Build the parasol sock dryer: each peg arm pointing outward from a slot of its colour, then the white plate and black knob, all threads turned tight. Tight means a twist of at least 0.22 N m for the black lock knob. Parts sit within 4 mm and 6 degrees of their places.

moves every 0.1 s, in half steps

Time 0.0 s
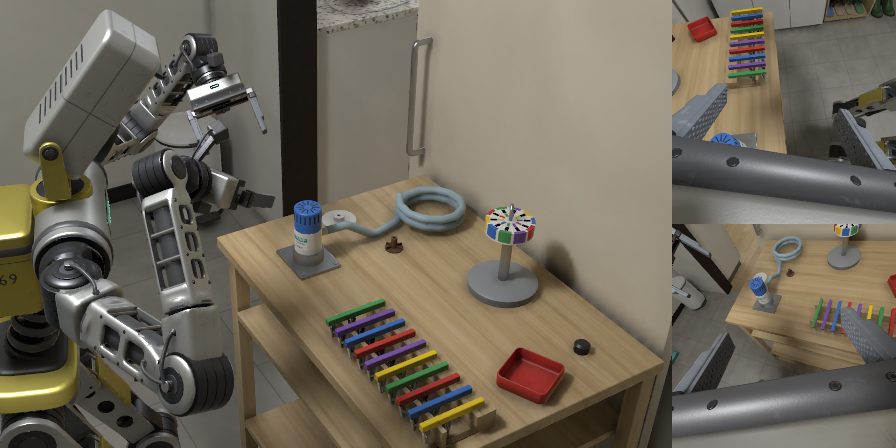C534 R465701573543555572584505446110e455724486 L456728660536559428407525473110e394752716

hold
R500496500 L500496500
R500484500e500484500 L500484500e500484500
R500468500e500468500 L500468500e500468500
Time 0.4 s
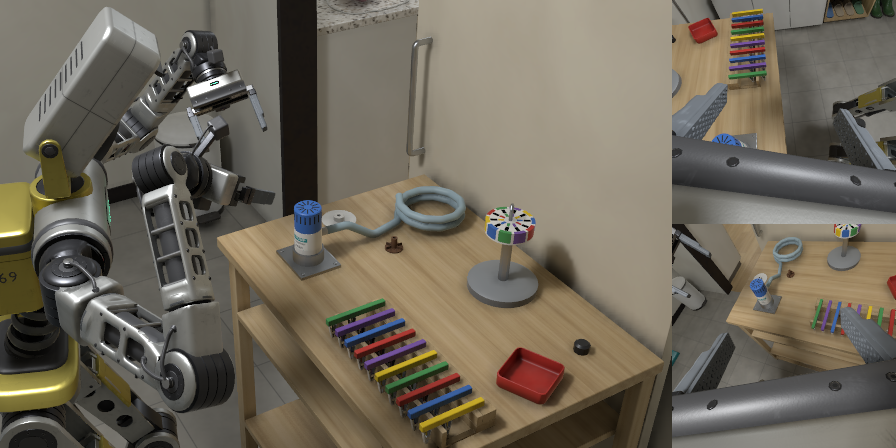C534 R465699573543555572584505446110e455723487 L456725660536559428407524473110e394751716

R498456499e501456502 L500456500e502456501
R500450500e505454505 L500450500e506454502
R502458501e501458502 L500458500e502460501
R500462500e500462500 L500462500e500462500
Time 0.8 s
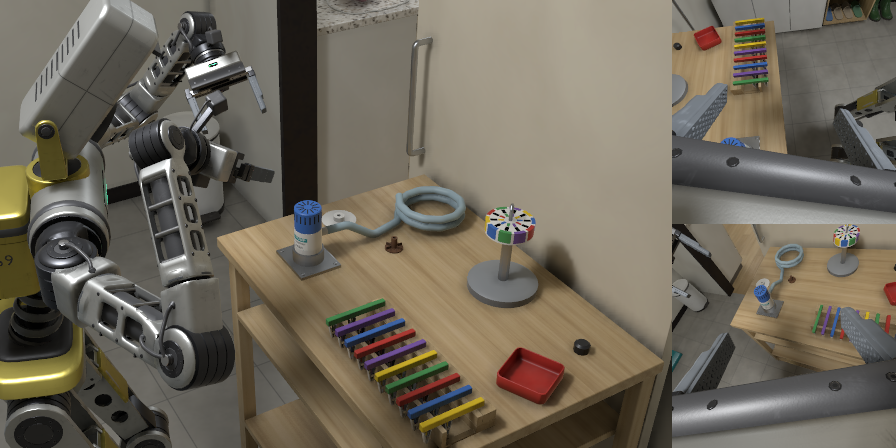C534 R465689573543555572584505446110e456713487 L456716660536559428407524473110e395741716

R498462499e500462500 L500462500e500462500
R500464500e500464500 L500464500e500464500
R500464500e500464500 L500464500e500464500
R500464500e500464500 L500464500e498464499
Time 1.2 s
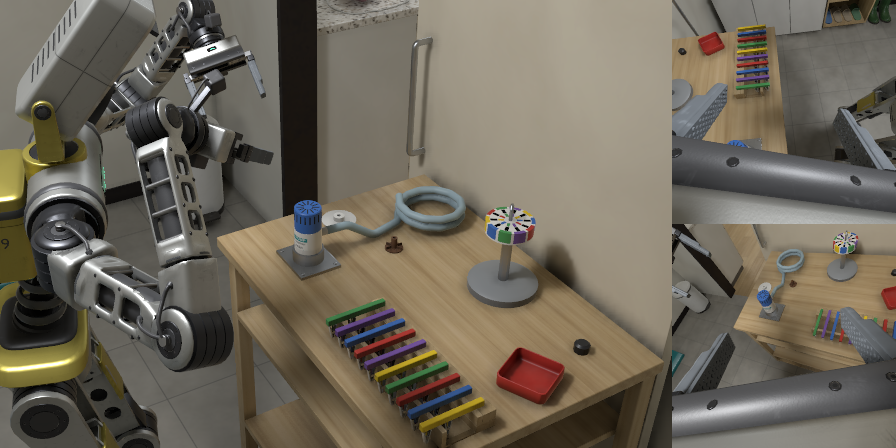C534 R465681573543555572584505446110e456705487 L456707660536559428407525473110e395733716

R500466500e497464497 L500466500e496464499
R500476500e494470492 L500476500e492470498
R500488500e495482497 L500488500
hold
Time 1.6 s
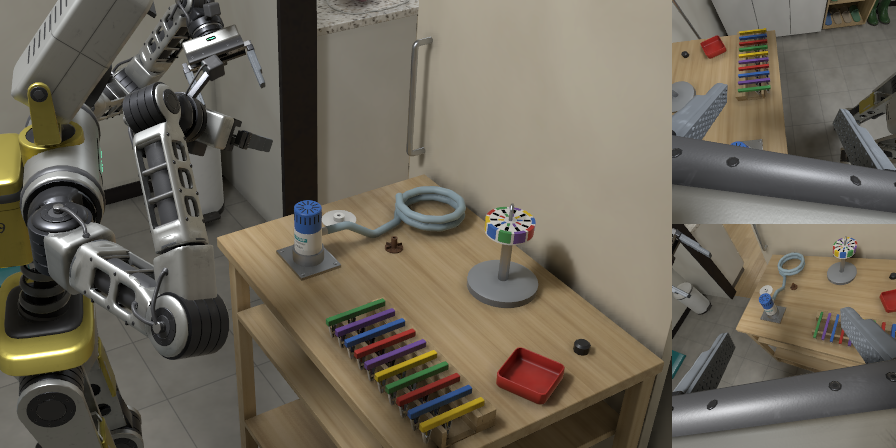C534 R465677573543555572584505446110e455699486 L456703660536559428407525473110e393727716

hold
hold
hold
hold
L500500500 B500500496
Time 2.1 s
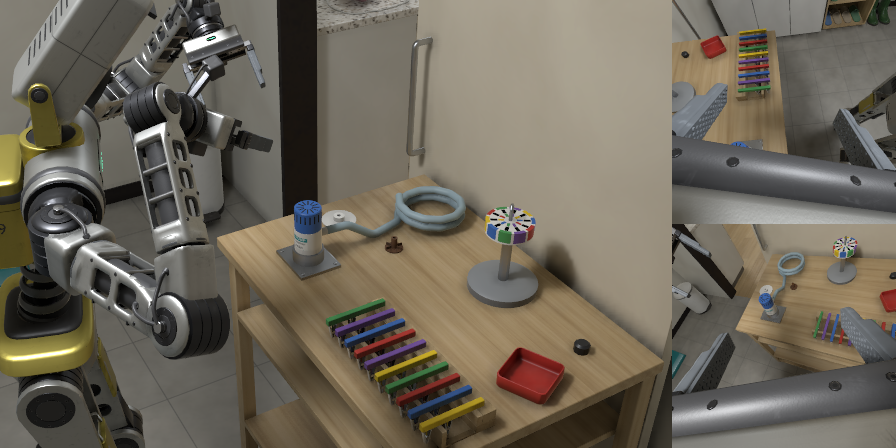C534 R465676573543555572584505446110e455699486 L456703660536559428407525473110e394727716

B500500488
B500500479
L501500498 B500500471
R501500498 B500500464
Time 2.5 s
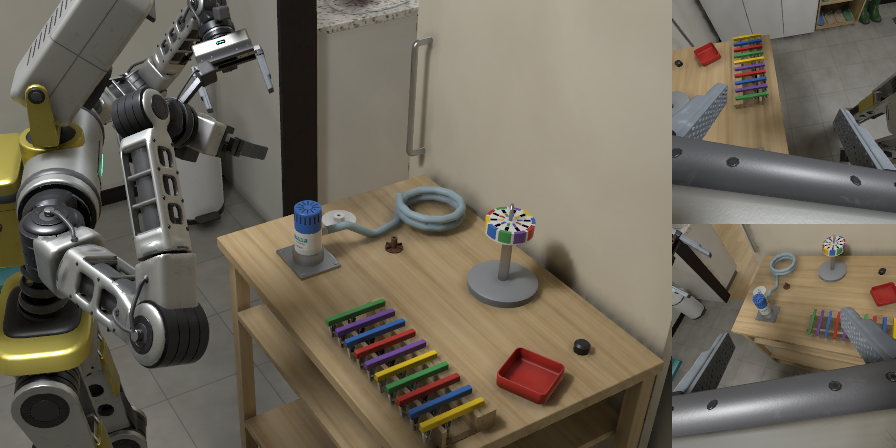C534 R464676567548555569580505440110e449699482 L460703654531559425405524480110e401727715

B500500456
B500500449
L501498498 B500500442
B500500436
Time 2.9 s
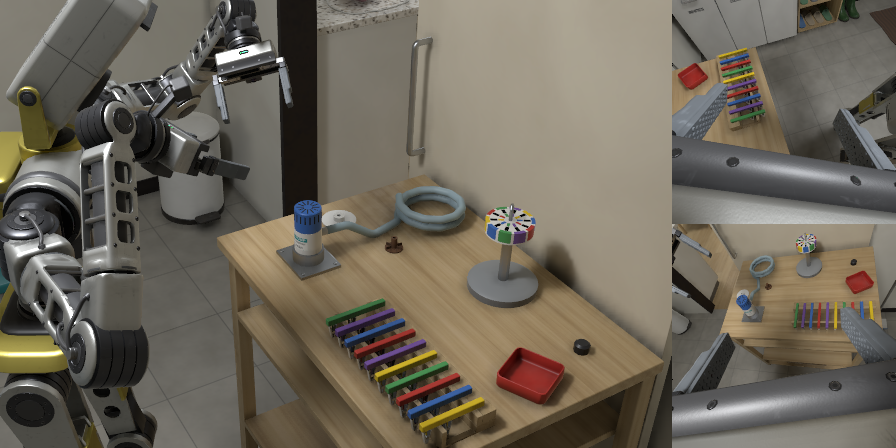C534 R459676553559555560569505428110e432699472 L470703639518559421403525496110e420727710

B500500432
B500500428
R498500499 B500500424
B500500421
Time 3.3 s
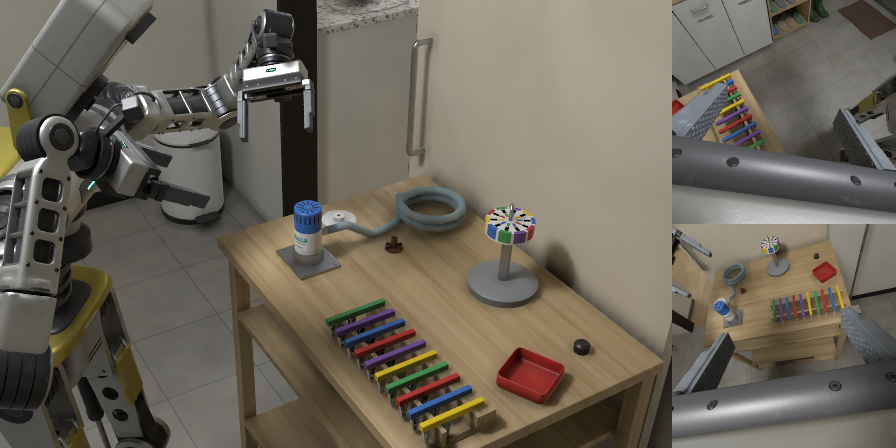C534 R448676536571555545551505414110e405699463 L478703617500559419405524517110e445727697

L501500498 B500500419
B500500418
B500500418
B500500419
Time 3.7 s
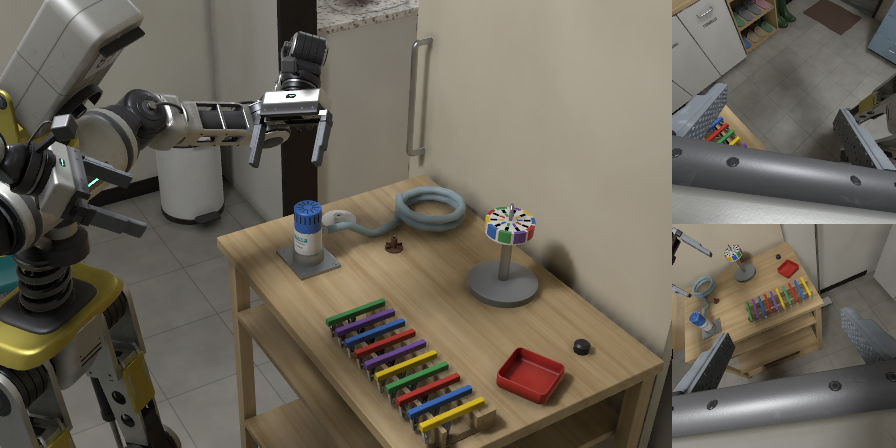C534 R433676520580555526528505404110e372699461 L482703591480559422412524541110e470727677

B500500421
B500500424
B500500427
L499500502 B500500431
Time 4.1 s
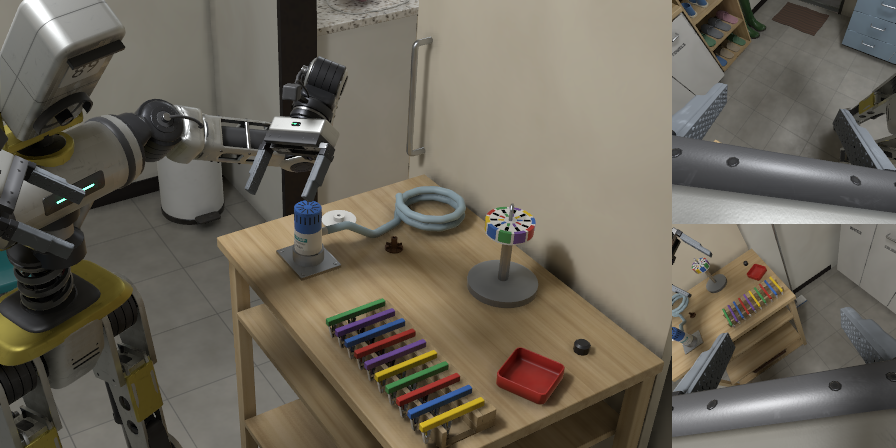C534 R415676509583555507506505400110e342699466 L480703567463559428424524560110e487727653

B500500436
B500500442
B500500449
B500500456
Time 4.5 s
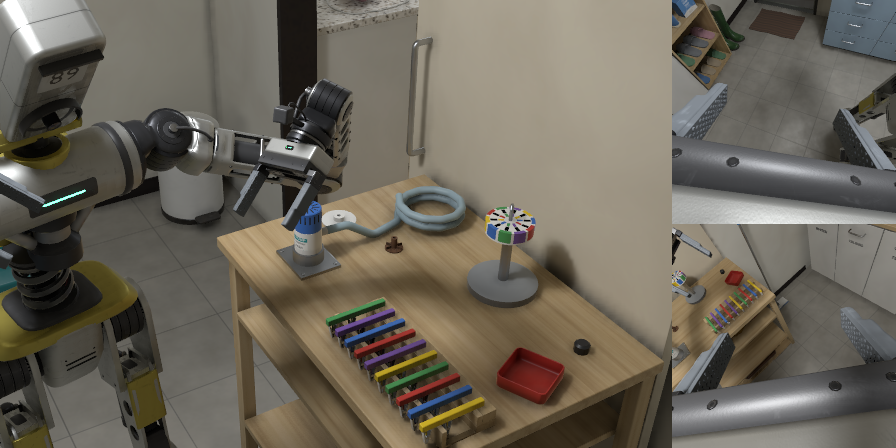C534 R401676504584555493489505401110e320699474 L474703550451559436435524572110e497727633

R502500501 B500500463
B500500470
L501500502 B500500479
B500500487
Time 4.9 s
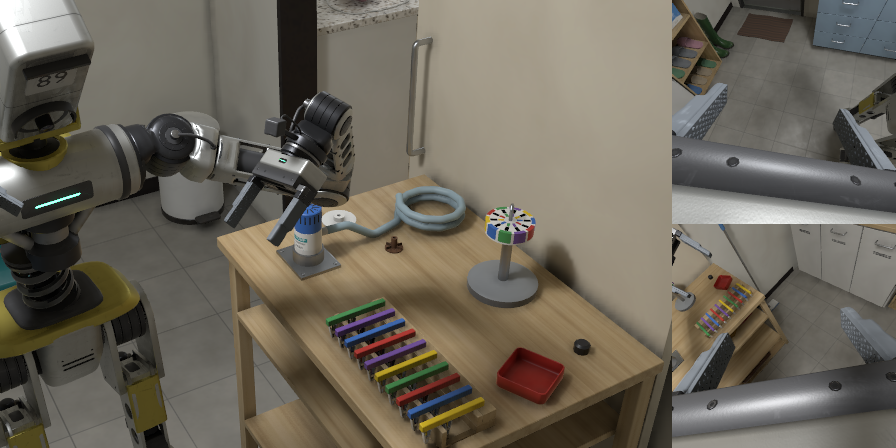C534 R394676502583555486480505402110e310699480 L471703543446559440441524577110e500727622

R502500501 B500500496
B503500506
B509500516
B515500527
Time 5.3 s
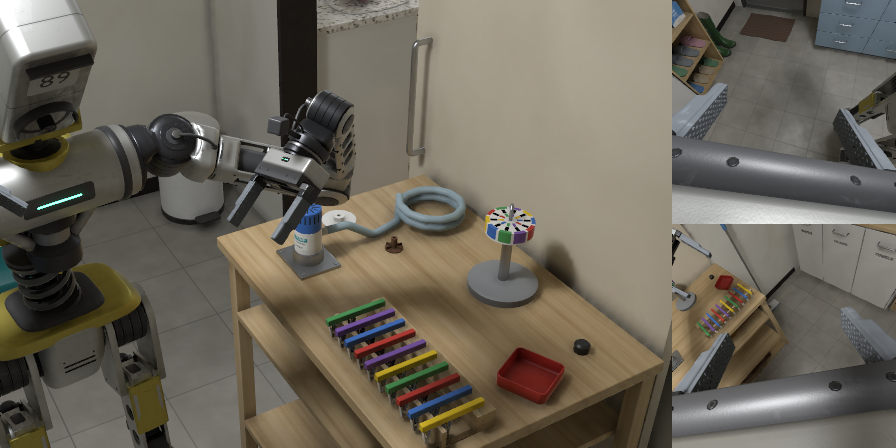C534 R397676501583554488483505402110e312699478 L473703544448559438439525575110e501727622

L504502499 B520501537
B525501546
R504500501 B530501554
B534502561
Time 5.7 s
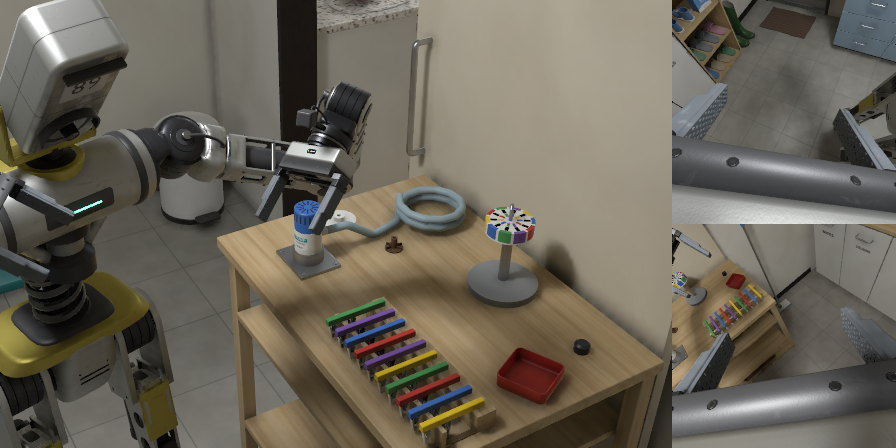C534 R418676496584555501498505400110e335699461 L486703549458559431428525565110e502727630

B537503568
B539503573
L501500502 B541503576
B542503578
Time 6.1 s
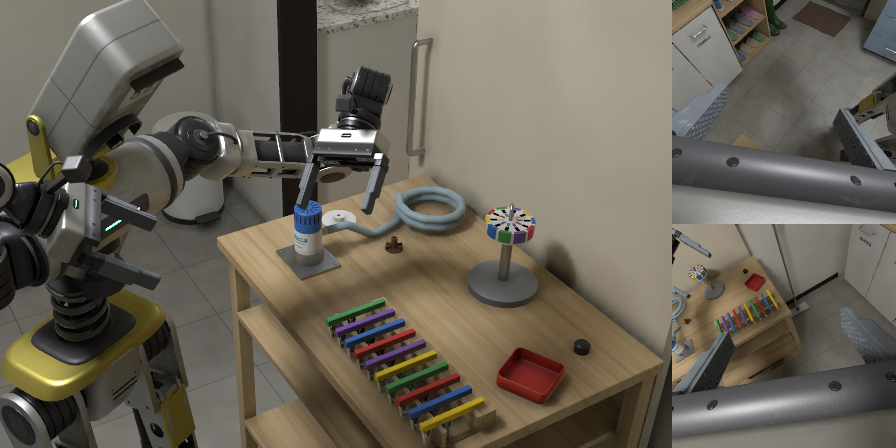C534 R450676494581555520520505402110e375699442 L504703562474559423415525547110e501727643

B543503579
B542503578
B541503575
B539503572
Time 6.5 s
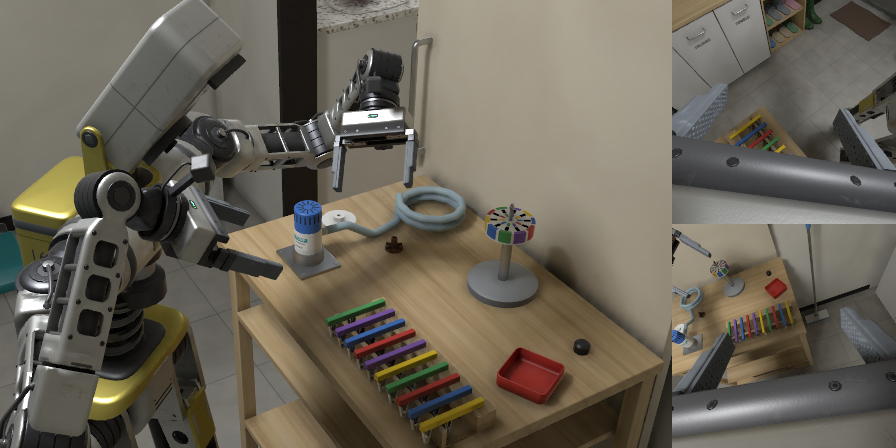C534 R482676500574555538543505410110e422699432 L520703578493559419407525526110e497727657

B536502567
B532502560
B528501552
B523501544
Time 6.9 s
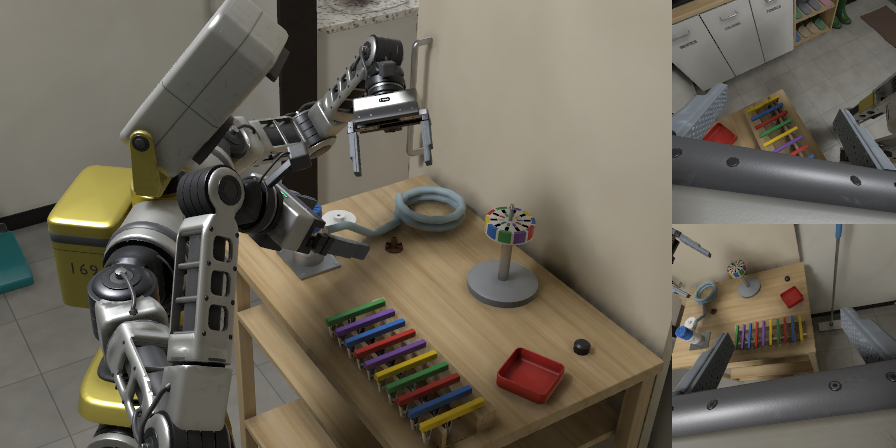C534 R505677509567555551558505419110e460699432 L528703593507559419404524510110e492727667

B518501534
B513500524
R496498499 L499498498 B508500514
hold
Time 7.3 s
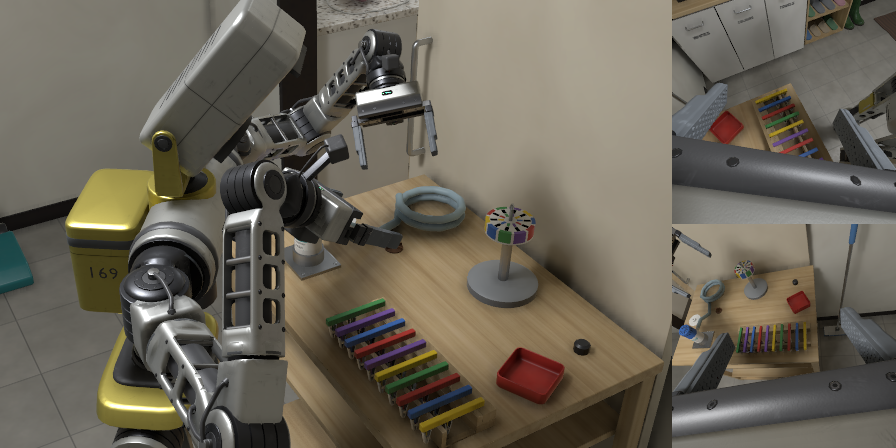C534 R513676513563555555563505423110e476699434 L531703598512559420403524503110e489727671

L499500498
R498500499
hold
hold
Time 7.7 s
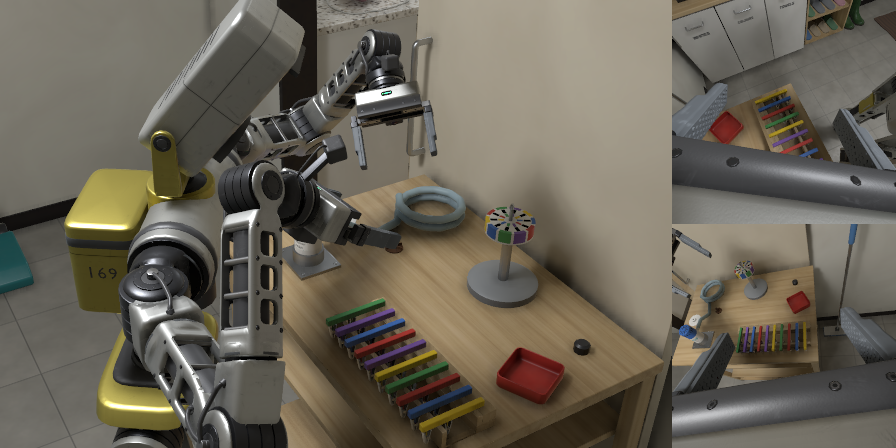C534 R513676513563555555563505422110e476699434 L531703598512559420403525504110e489727671

hold
hold
L507506506502494501500
L515514512501486502500
L529526522503474503500
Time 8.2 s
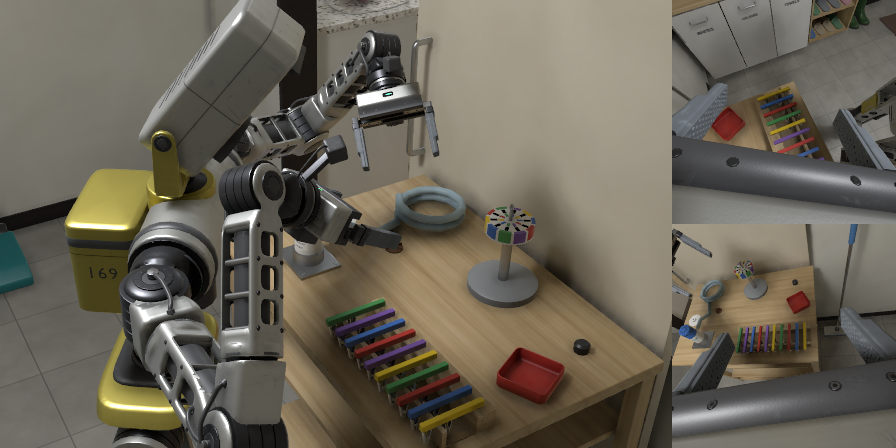C534 R513676513563555555563505422110e476699434 L532704599515559421403524499110e488727672

L543538532505462505500
L556552546506450508500
L566562555508440510500
L571566560507434512500
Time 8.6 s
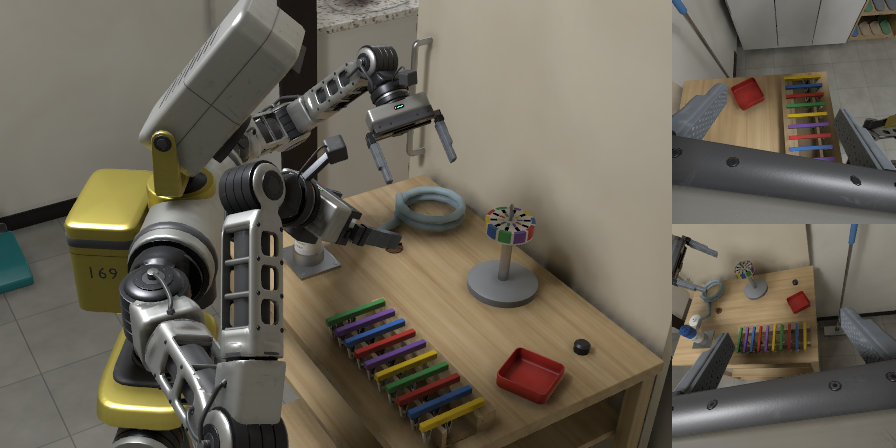C534 R513676513563555555563505422110e476699434 L544715609538564434408519465110e478728676

L571566562507434512500e473502509
L570568564505434512500
L570568564503432513500
L568568565500432515500
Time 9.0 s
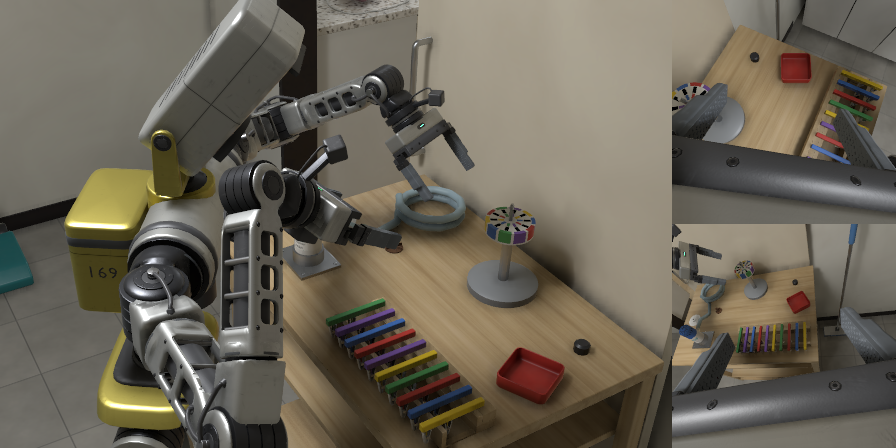C534 R513676513563555555563505422110e476699433 L559730623558571461435513425110e474728677

L568566565498432514500
L566568563496434514500
L564568562497434512500
L562568562495434511500
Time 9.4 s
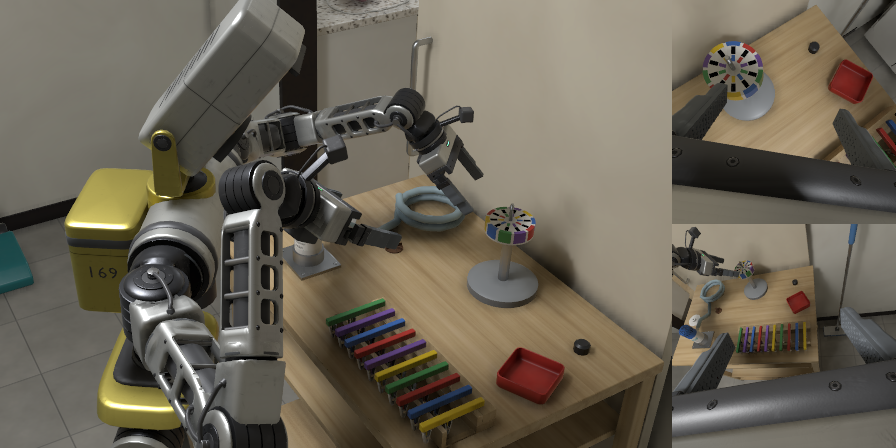C534 R513676513563555555563505422110e476699433 L573745637563577490477506403110e480732673

L559564559493436511500
L551556549493446511500
L540544537494456509500
L526530525497470505500
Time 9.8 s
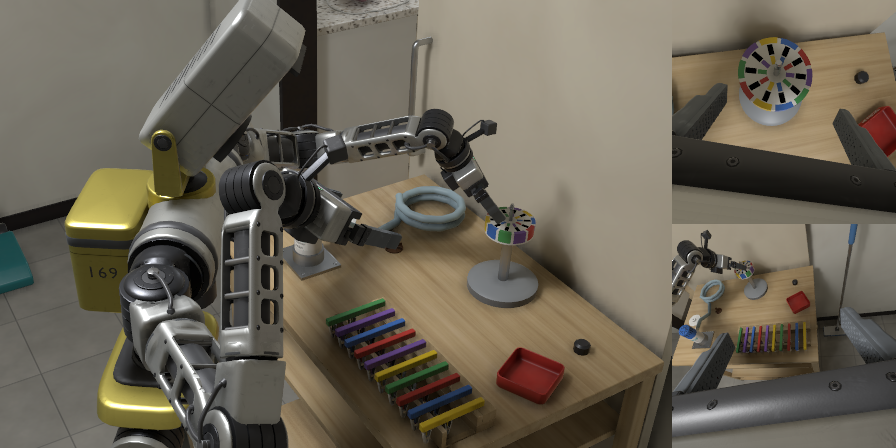C534 R513676513563555555563505422110e476699433 L584757648557581511518501402110e489738665

L517518515498482501500
L509508506
L501502502500498500500
hold
hold
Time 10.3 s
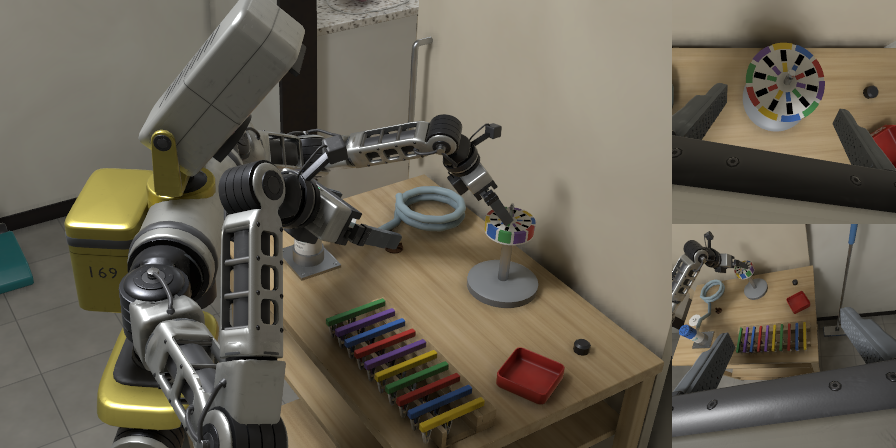C534 R513676513563555555563505422110e476699433 L586759651555582515526500403110e491739664

L506508500
L512518501500502500500
L520532503
L528542505500502500500
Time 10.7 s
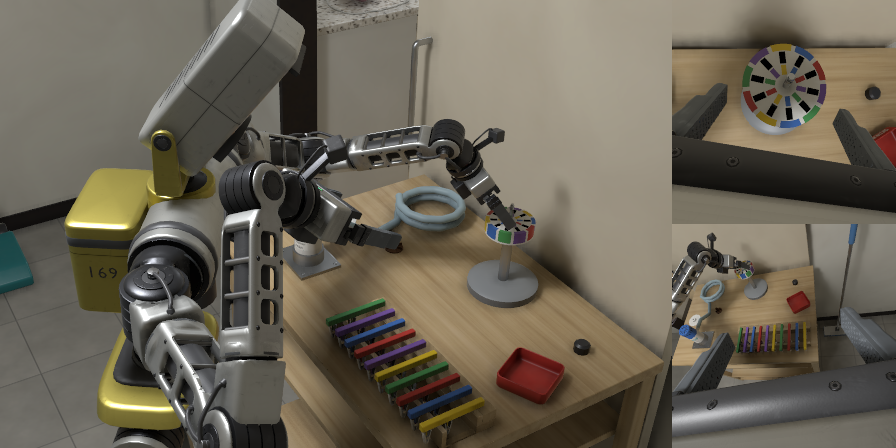C534 R513676513563555555563505422110e476699433 L588763651555582514525500403110e492740662

L531546506
L530544506
L526538505
L521532506
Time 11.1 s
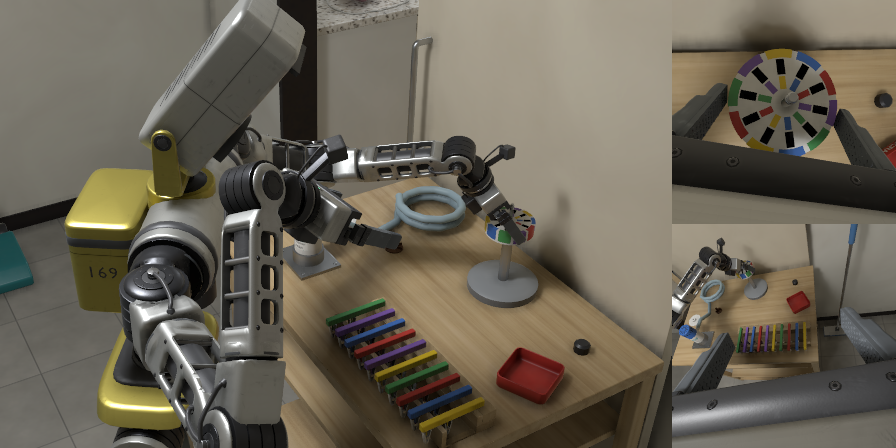C534 R513676513563555555563505422110e476699433 L595773652555582514525500403110e495742658

L517522505
L512516503
L506508502
hold
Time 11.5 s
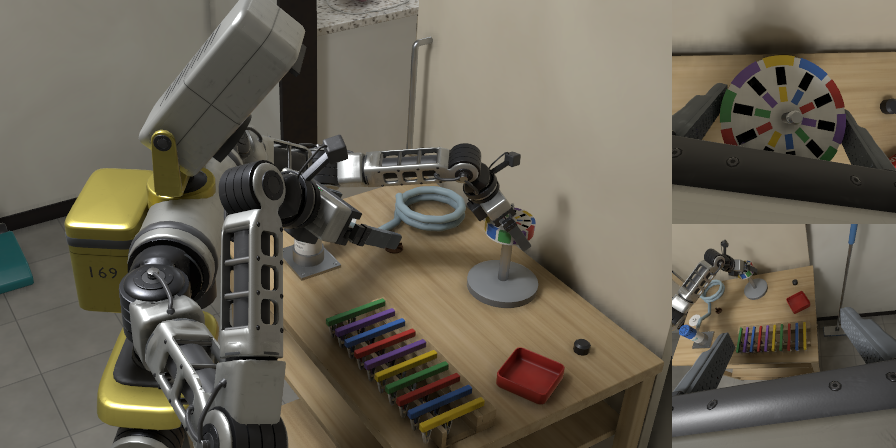C534 R513676513563555555563505422110e476699433 L597777653555582514525500403110e496742656

hold
L498500499500500500460
L498500499500500500460
L500500500500500500460
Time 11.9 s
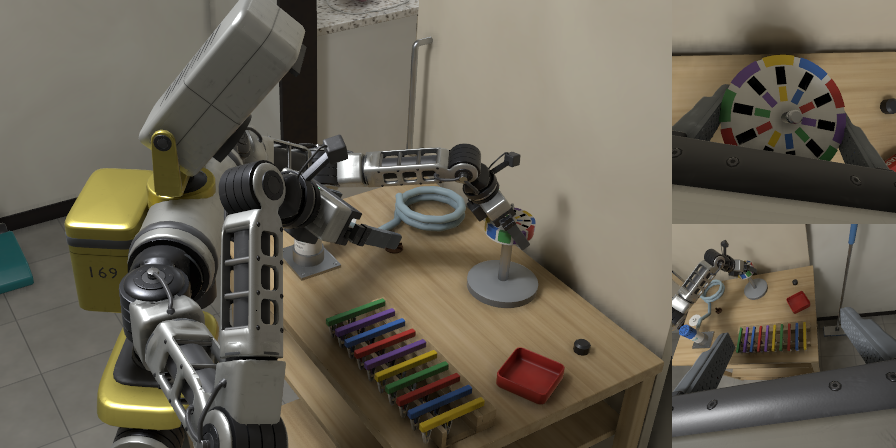C534 R513676513563555555563505422110e476699433 L597777653556582514525500403100e496742656

L500500500500500500490
L500498500500500500490
L500492500500500500490e501504496
L499484498
L489478493
